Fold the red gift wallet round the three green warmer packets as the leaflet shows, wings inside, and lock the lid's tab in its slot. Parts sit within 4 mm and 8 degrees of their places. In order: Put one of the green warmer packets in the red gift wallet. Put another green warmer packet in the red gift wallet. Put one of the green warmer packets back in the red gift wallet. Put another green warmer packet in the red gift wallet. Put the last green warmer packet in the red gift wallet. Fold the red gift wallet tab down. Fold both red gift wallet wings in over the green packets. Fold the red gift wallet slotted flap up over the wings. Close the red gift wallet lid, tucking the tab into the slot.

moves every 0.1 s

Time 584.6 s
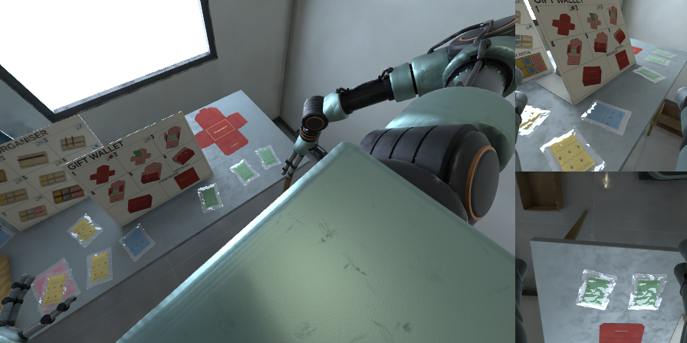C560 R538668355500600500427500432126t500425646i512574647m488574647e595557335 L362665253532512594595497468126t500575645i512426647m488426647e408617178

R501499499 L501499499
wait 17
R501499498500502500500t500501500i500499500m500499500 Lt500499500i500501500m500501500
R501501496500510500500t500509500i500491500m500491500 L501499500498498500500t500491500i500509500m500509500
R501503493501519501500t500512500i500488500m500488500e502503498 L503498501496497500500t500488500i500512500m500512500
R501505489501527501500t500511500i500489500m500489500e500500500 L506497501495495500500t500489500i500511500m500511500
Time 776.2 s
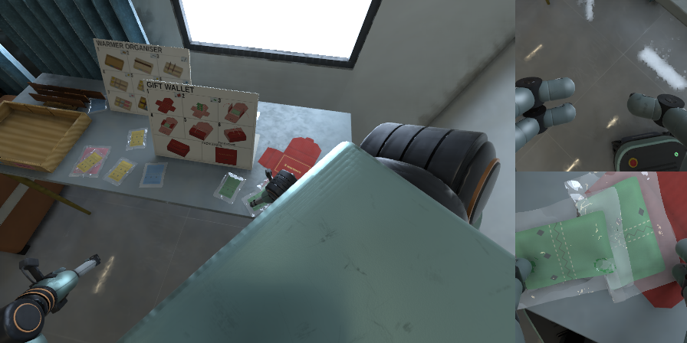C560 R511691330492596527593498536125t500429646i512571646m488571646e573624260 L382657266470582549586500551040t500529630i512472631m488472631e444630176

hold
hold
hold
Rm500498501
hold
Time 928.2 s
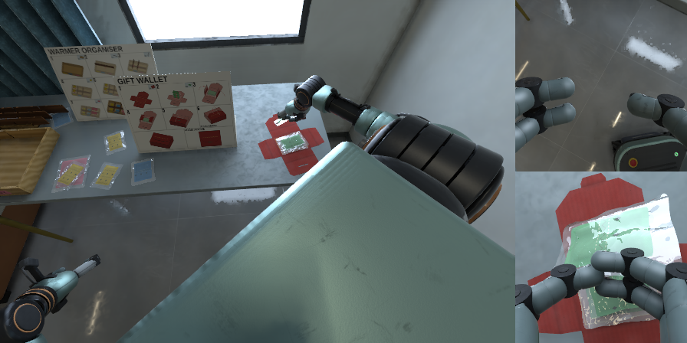C561 R531669409486590540598508517000t500494630i512501631m488502630e585601322 L382657266470582549586500551040t500529630i512472631m488472631e444630175

hold
hold
hold
hold
R501498499500500501500
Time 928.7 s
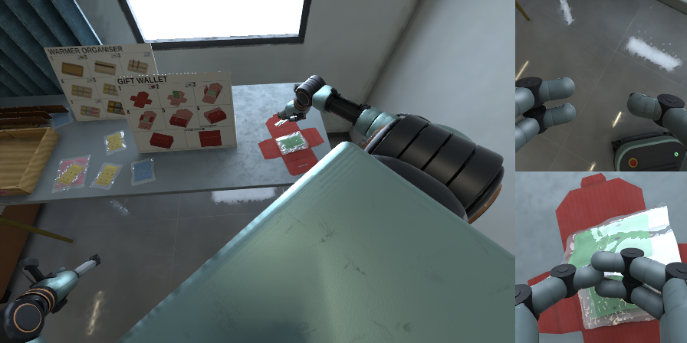C561 R531669409486590540598508517000t500493630i512501631m488502629e585601322 L382657266470582549586500551040t500529630i512472631m488472631e444630175

hold
R500499499500500500500
hold
hold
hold
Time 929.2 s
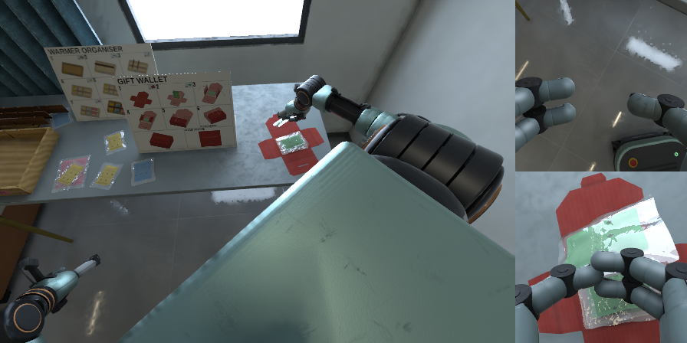C561 R531669409485590540598508517000t500493631i512501631m488502629e585600322 L382657266470582549586500551040t500529630i512472631m488472631e444630175

hold
hold
hold
hold
hold
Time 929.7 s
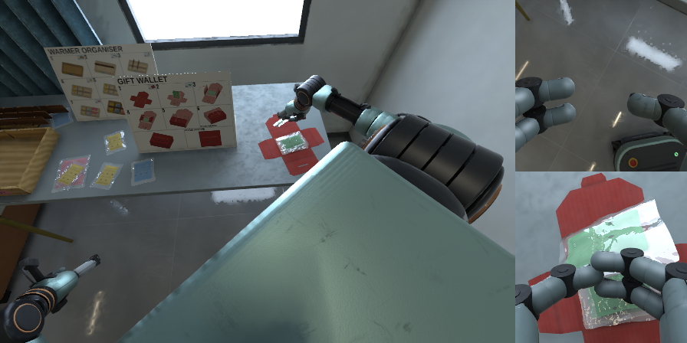C561 R531669409485590540598508517000t500493631i512501631m488502629e585600322 L382657266470582549586500551040t500529630i512472631m488472631e444630175

R502501494500501501500
R504503489499502503500
R506505486499502504500
R506504486499502504500
R505505486499503504500
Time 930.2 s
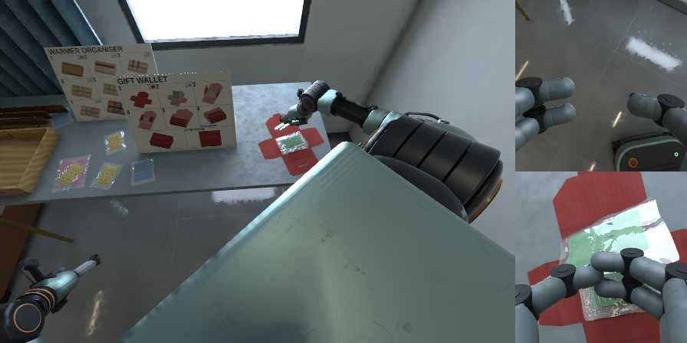C561 R533671404482590539598513514000t500493631i512501631m488502629e590597321 L382657266470582549586500551040t500529630i512472631m488472631e444630175

R504505486499503504500
R504505486499503504500
R505505486499502504500
R505505486499502504500
R505505487499502504500
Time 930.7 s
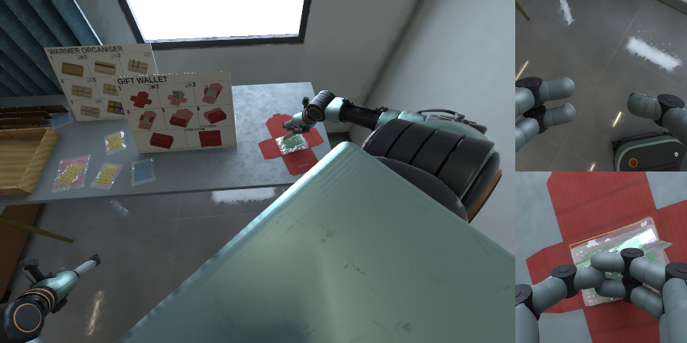C561 R535675398478590539597520509000t500494629i512501631m488502630e596592319 L382657266470582549586500551040t500529630i512472631m488472631e444630175

R504504489499502503500
R503502491499502503500
R502500494
hold
hold
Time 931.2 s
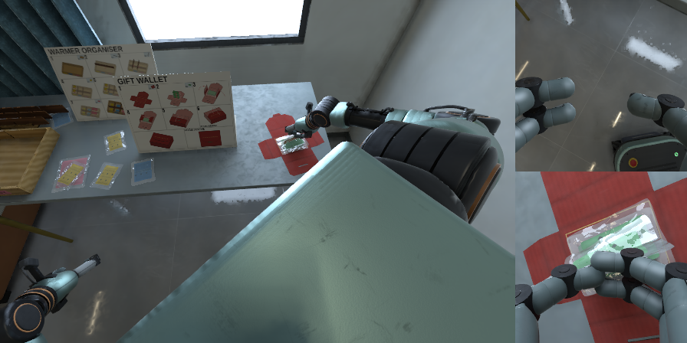C561 R536676394475589538597524506000t500494629i512501631m488502630e598588319 L382657266470582549586500551040t500529630i512472631m488472631e444630175

hold
hold
R500499499
hold
hold
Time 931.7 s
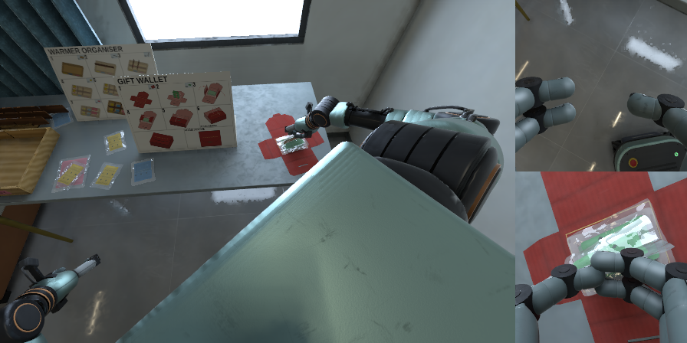C561 R536676394475589538597524506000t500494629i512501631m488502630e598589319 L382657266470582549586500551040t500529630i512472631m488472631e444630175

R499497501501500498500
R498495503501499496500
R497494505501498494500
R497493506502498493500
R497493506502498493500
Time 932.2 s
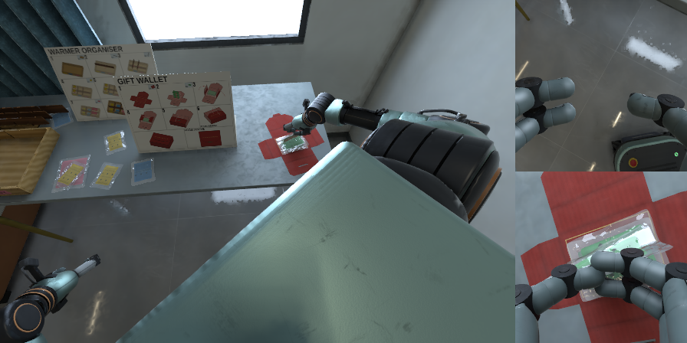C561 R535675397481590539598517509000t500494629i512501631m488502630e596592319 L382657266470582549586500551040t500529630i512472631m488472631e444630175

R497493506502498494500
R497494508502499495500
R496496510501499496500
R496497510501499498500
R496498510
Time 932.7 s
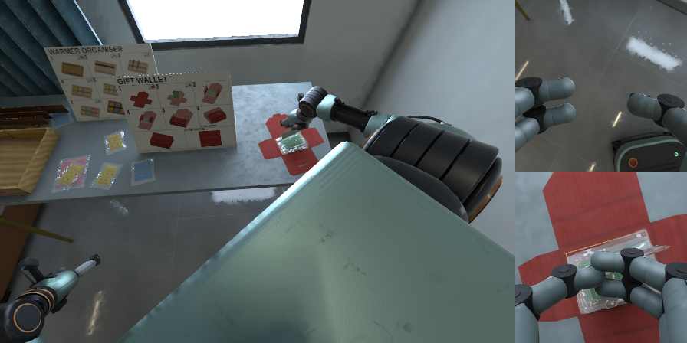C561 R534672402487590541599509512000t500494629i512501631m488502630e590598319 L382657266470582549586500551040t500529630i512472631m488472631e444630175

R496498509500499500500
R496498507
R498498503
R500499500
hold
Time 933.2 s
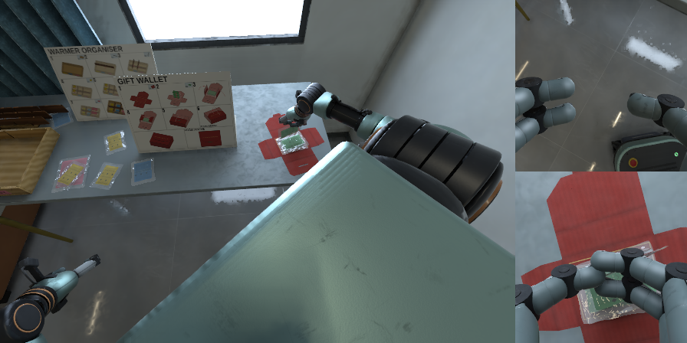C561 R532672405487590541599509513000t500494629i512501631m488502630e587601320 L382657266470582549586500551040t500529630i512472631m488472631e444630175

hold
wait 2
R499497501500503500500
R498496504500506500500
R498497506501508500500
R498499506501507500500
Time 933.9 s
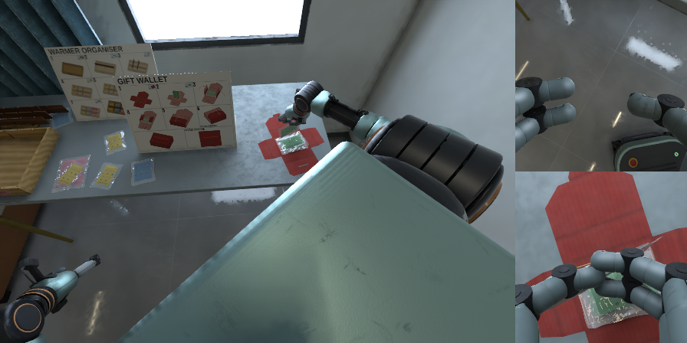C561 R532672407490590542599509506000t500494629i512501631m488502630e585603320 L382657266470582549586500551040t500529630i512472631m488472631e444630175

R499500503500504500500
R501501498
R502502493
R503502490
R504502488
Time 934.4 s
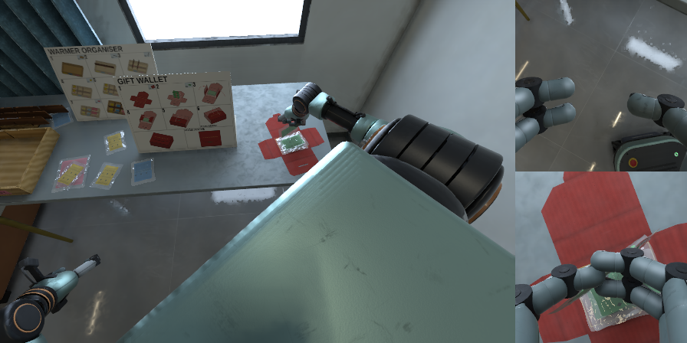C561 R532673406491590542600509502000t500494629i512501631m488502630e585604319 L382657266470582549586500551040t500529630i512472631m488472631e444630175

R504503487
R504503488
R503503489
R502501493
hold
